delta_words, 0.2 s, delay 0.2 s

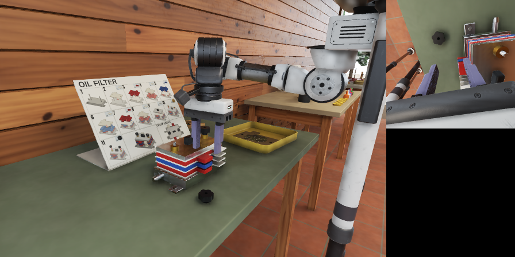R 38 217 574, 0 100 0, -84 0 55, 50. Base. Camera 346, 0 29 96, 100 -2 0

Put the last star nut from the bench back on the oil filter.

R left 1 down 50 near 43 ccw 49
